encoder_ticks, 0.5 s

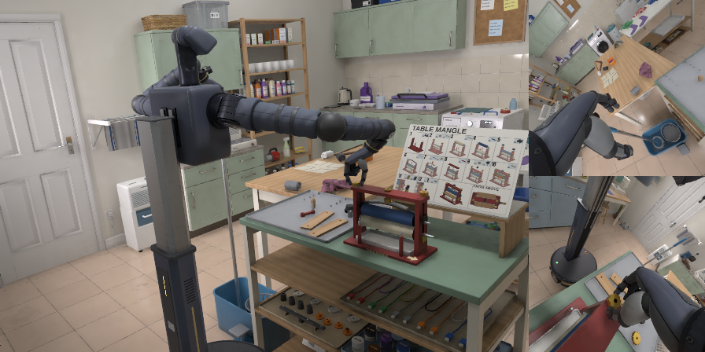R joints 62 71 -72 77 118 -92 -110, 437 -432 236, -1 0 -100, -37 93 0, 13, tips 15 27 125, 15 67 126, 7 43 74, -10 40 66, -22 40 59. L joints 75 84 -38 128 86 -94 42, 411 345 512, 0 1 -100, -100 0 0, 75, tips 15 -2 125, 24 -92 125, 6 -92 126, -10 -40 66, -21 -40 59. Torso joints 904. Base. Camera -815 -1355 701, 63 73 -26, 74 -67 -8
2755,2852,1225,2919,3396,1006,801,13,15,27,125,15,67,126,7,43,74,-10,40,66,-22,40,59,2905,2998,1614,3506,3027,983,2523,75,15,-2,125,24,-92,125,6,-92,126,-10,-40,66,-21,-40,59,904,0,0,2048

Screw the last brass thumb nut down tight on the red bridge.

2656,3024,1242,3115,3440,1412,1233,0,17,46,119,18,48,119,7,43,71,-10,40,64,-21,40,57,2905,2998,1613,3505,3026,984,2522,75,15,-2,125,24,-92,125,6,-92,126,-10,-40,66,-21,-40,59,904,0,0,2048
